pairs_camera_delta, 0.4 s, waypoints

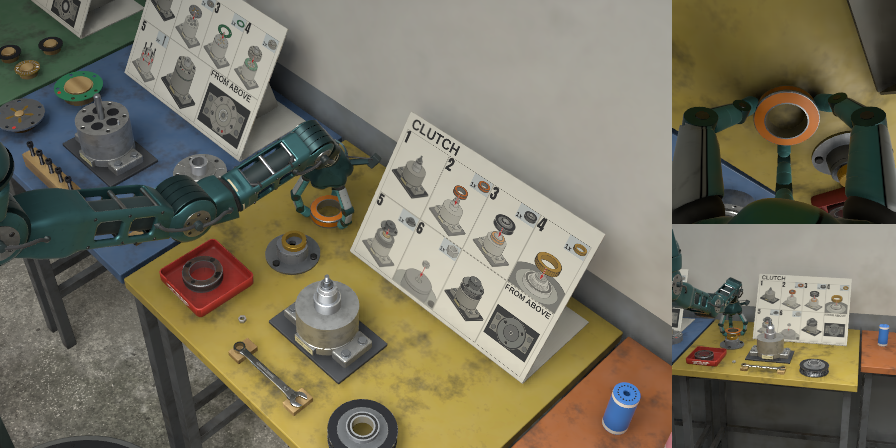R -17 -30 1887, 0 69 72, -39 66 -64, 68, tips 0 -41 152, 41 23 152, -34 20 152. Camera 2177, 0 -69 -72

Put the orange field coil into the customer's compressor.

position x=+0 y=-69 z=-73 grip=-15 thumb thumb_x=+0 thumb_y=+22 thumb_z=-7 index index_x=-28 index_y=-16 index_z=-9 middle middle_x=+26 middle_y=-16 middle_z=-11
